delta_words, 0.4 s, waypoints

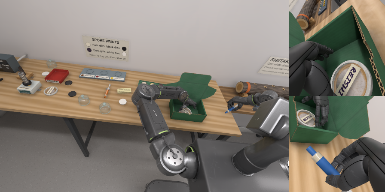R 630 632 565, 0 100 0, -66 0 75, 13, tips 13 25 105, 17 51 106, 4 50 105, -11 46 102, -23 47 92. L 380 736 624, 4 100 2, -96 5 -26, 81, tips 13 21 97, 17 -101 99, 3 -101 98, -10 -101 96, -23 -97 79. Base. Camera 784, 7 71 70, 100 -9 0

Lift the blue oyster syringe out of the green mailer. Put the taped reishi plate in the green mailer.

R right 0 tipaway 0 close 13t499509498i501496498m500497499r501497499l499499500 L up 80 tipaway 0t500500500i500498498m500501501r500500500l500499500 B500500500
